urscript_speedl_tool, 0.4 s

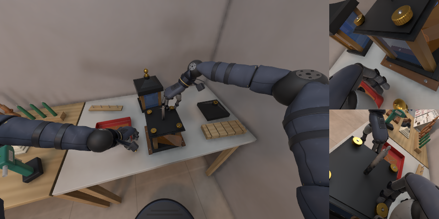R 38 411 431, 1 100 0, -98 1 -21, 18, tips 15 30 124, 24 63 125, 6 63 125, -10 42 58, -22 41 53. L -161 511 279, 0 100 0, -26 0 -97, 40, tips 15 -20 124, 24 -74 126, 6 -74 125, -10 -40 66, -22 -39 59. Base. Head 0 45. Camera 590, 0 70 71, 100 0 0

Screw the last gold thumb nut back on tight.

speedl(in_tool([0.001, 0.003, 0.001, 0.00, -0.01, 1.65]), a=5) # right
rq_move(248) # right
set_thumb([0.001, 0.015, -0.004]) # right
set_index([-0.001, -0.010, -0.002]) # right
set_middle([-0.002, -0.009, -0.003]) # right
set_ring([0.000, 0.003, -0.005]) # right
set_little([-0.001, 0.000, -0.002]) # right
speedl(in_tool([0.000, 0.000, 0.000, 0.00, 0.00, 0.00]), a=5) # left
rq_move(150) # left
set_thumb([0.000, 0.000, 0.000]) # left
set_index([0.000, 0.000, 0.000]) # left
set_middle([0.000, 0.000, 0.000]) # left
set_ring([0.000, 0.000, 0.000]) # left
set_little([0.000, 0.000, 0.000]) # left
set_base([0.000, 0.000, 0.000])
set_head([0.00, 0.00])
